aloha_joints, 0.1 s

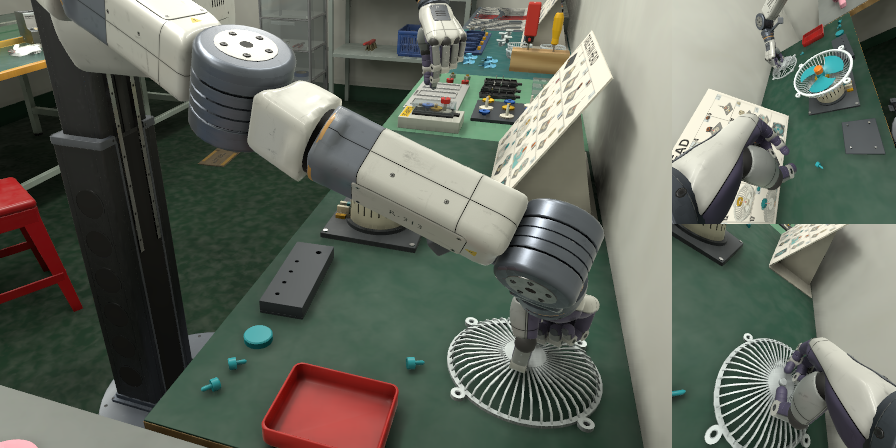R joints 69 24 -81 18 122 -71 -94, 682 -289 23, 0 0 -100, 25 97 0, 10, tips 17 29 106, 18 66 108, 6 43 75, -10 40 66, -21 39 60. L joints 46 73 -47 118 93 -61 -23, 460 258 192, 1 0 -100, -50 87 0, 5, tips 15 -32 125, 15 -62 125, 6 -43 74, -10 -40 66, -21 -39 60. Torso joints 728. Base. Camera 628 -820 459, -28 83 -48, 95 32 0
[0.799, 1.266, -0.817, 2.057, 1.620, -1.067, -0.402, 0.06, 0.015, -0.032, 0.125, 0.015, -0.062, 0.125, 0.006, -0.043, 0.074, -0.010, -0.040, 0.066, -0.021, -0.039, 0.060, 1.208, 0.413, -1.408, 0.323, 2.128, -1.231, -1.635, 0.11, 0.017, 0.029, 0.106, 0.018, 0.066, 0.108, 0.006, 0.043, 0.075, -0.010, 0.040, 0.066, -0.021, 0.039, 0.060, 0.728, 0.000, 0.000, 0.000]

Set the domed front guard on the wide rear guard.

[0.799, 1.266, -0.817, 2.056, 1.620, -1.067, -0.402, 0.06, 0.015, -0.032, 0.125, 0.015, -0.061, 0.125, 0.006, -0.043, 0.074, -0.010, -0.040, 0.066, -0.021, -0.039, 0.060, 1.212, 0.404, -1.407, 0.306, 2.128, -1.237, -1.641, 0.11, 0.017, 0.029, 0.106, 0.018, 0.066, 0.108, 0.006, 0.043, 0.074, -0.010, 0.040, 0.067, -0.021, 0.039, 0.060, 0.728, 0.000, 0.000, 0.000]
